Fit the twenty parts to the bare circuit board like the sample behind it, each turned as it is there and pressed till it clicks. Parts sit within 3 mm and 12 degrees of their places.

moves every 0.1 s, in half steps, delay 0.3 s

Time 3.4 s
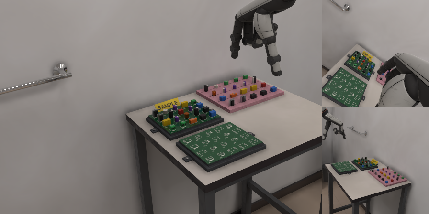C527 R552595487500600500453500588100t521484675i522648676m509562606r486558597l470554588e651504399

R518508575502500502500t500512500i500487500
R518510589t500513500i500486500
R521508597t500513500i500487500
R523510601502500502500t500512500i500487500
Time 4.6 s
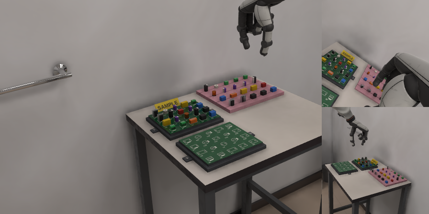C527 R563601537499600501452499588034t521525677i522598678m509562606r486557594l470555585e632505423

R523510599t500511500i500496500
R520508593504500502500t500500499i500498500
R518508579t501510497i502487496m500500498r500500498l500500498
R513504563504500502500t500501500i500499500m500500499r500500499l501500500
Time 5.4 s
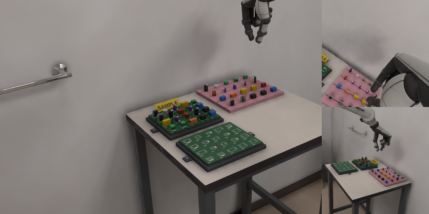C527 R572606577498600502451497587003t522547675i523579676m509562605r486557593l470556584e626518453

Rt500503500i500501500m500499500r500500499l501500500
Rr500500501
Rm500500501l500500501
R502496498r500500501
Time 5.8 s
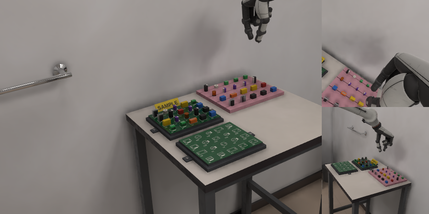C527 R572606580497600504451495587002t522548676i523580677m509562605r486557593l470556584e626519455

hold
R502496498
hold
hold
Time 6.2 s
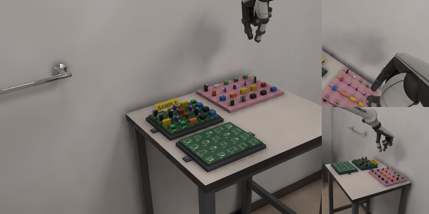C527 R572606580497600504451495587003t522548677i523584678m509562605r486557594l470555585e626519454

R502500498
R502508498e500512500
R502522498e500524500
R500534498e500536500
R500542498e500542502
R502550498e498544502
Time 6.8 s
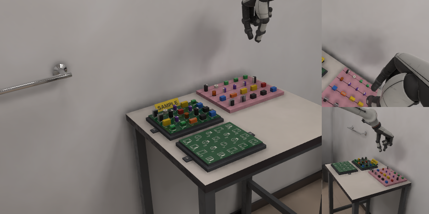C527 R572606580497600504451495587003t522548677i523584678m509562605r486557594l470555585e626520454

R502546498e500542502
R502540498e500540500
R502536498e500540500
R502540498e500542500
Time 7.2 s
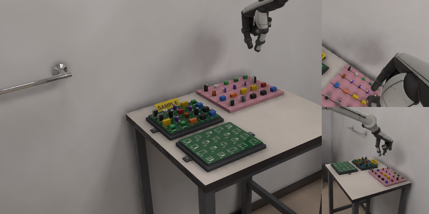C527 R572616580497600504451495587003t522548677i523584678m509562605r486557594l470555585e626528455

R500540498e500542500
R500538498e500542500
R502536498e500540500
R502538498e500542500
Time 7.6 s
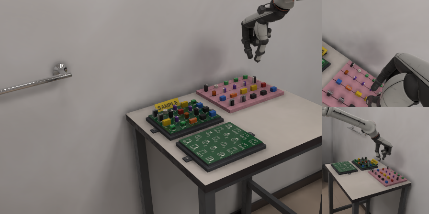C527 R572625580497600504451495587003t522548677i523584678m509562605r486557594l470555585e626537455

R502542500e500544502
R500540500e500544502
R502536498e500542500
R502538498e500542500
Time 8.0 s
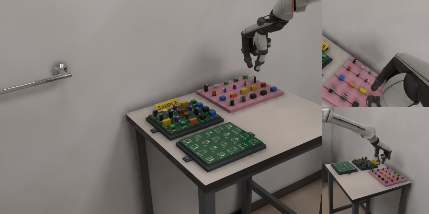C527 R572634579497600504451495587003t522548677i523584678m509562605r486557594l470555585e626546454

R502540498e500542500
R500536498e500540500
R500524498e500538498
R500512498e500526498
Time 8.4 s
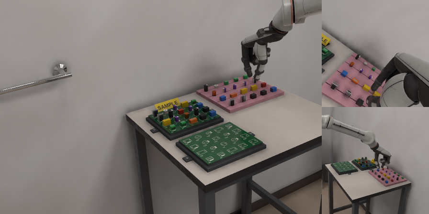C527 R572643579497600504451495587003t522548677i523584678m509562605r486557594l470555585e626555455

hold
hold
R502500500
hold
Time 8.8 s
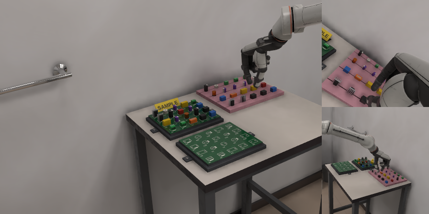C527 R572649579497600504451495587003t522548677i523584678m509562605r486557594l470555585e626563454

hold
R504520496t500498500i500502500
R506540494
R506546494i499502500
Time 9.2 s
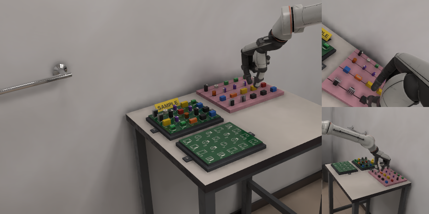C527 R572649580497600504451495587003t522548677i523584678m509562605r486557594l470555585e626563454

R504534496
R502524498
R502518498
hold
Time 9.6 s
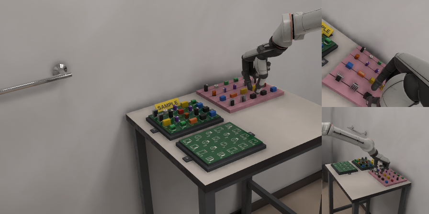C527 R573656579497600504451495587006t521547677i523586678m509562605r486557594l470555585e625564455

hold
R500498498
Rt500505500i500497500
hold
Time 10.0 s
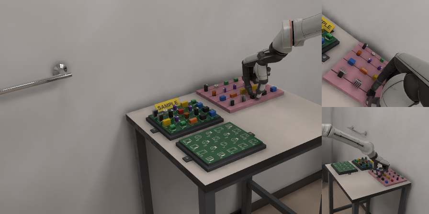C527 R573660579497600504451495587006t521547677i522586678m509562605r486557594l470555585e625564456

Rt500505500i501496500
Rt500501500i500501500
Rt500506498i501494498m500500498r500500498l500500499
Rt501513496i502488496m500499495r500500496l501500496
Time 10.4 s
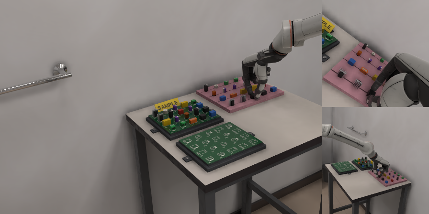C527 R573660579497600504451495587002t521550677i522584678m509562605r486557594l470555585e625564456

Rt502517494i503483494r500500496l501501496
Rm500500495r500500496l501501496
Rm500500495r500500496l501501496
Rr500500496
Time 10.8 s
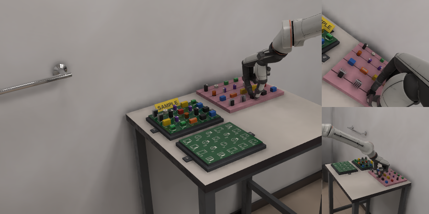C527 R573660579497600504451495587000t521552676i523583678m509561602r486557591l470556582e625564456

Rm500500496r500501496l501501497
Rm500500496r500501496l500501497
hold
R502498498m500500496r499501496l500501497
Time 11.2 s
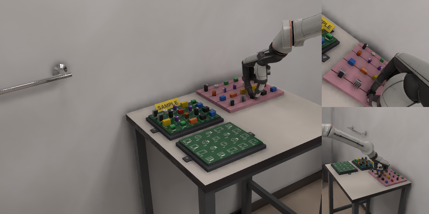C527 R573660579497600504451495587000t522552676i523583677m509561597r486557586l470557578e625564456

R504498496
R506498494m500501497r499501497l500501498
R506498490m500502498r500502498l500501498
R507498488
